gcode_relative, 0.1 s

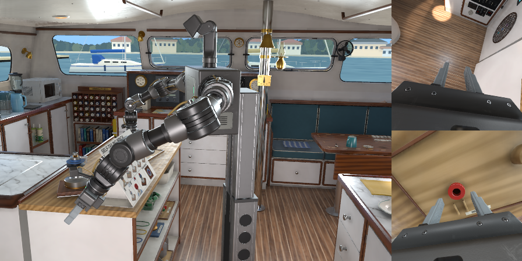R 398 -655 72, 0 0 -100, -65 -76 0, 64. L 592 499 191, 63 -11 -77, -17 -99 0, 37. Camera 404 1560 707, -18 -96 -23, -98 18 1

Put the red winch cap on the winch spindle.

G4 P0
